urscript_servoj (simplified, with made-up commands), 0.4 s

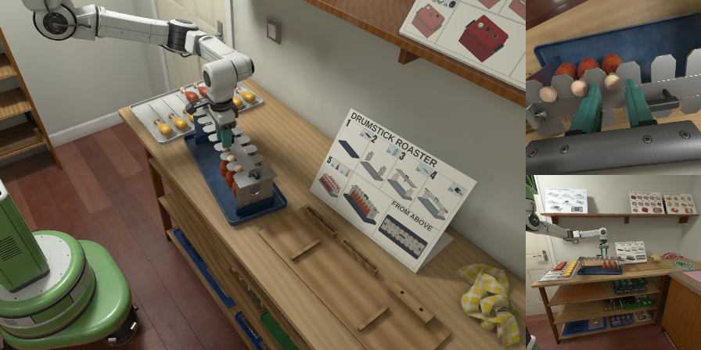R joints 18 72 80 83 -70 -98 -85, 581 -466 1093, 1 1 -100, 24 97 1, 33. Torso joints 594. Base. Camera 24 -1334 1905, 46 56 -68, 77 -63 0
servoj([0.3223, 1.2630, 1.3979, 1.4437, -1.2303, -1.7048, -1.4773])
rq_move(165)
set_torso([0.594])
set_base([0.000, 0.000, 0.0000])

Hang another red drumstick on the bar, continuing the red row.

servoj([0.0950, 1.2597, 1.3852, 1.6977, -1.2656, -1.6803, -1.3520])
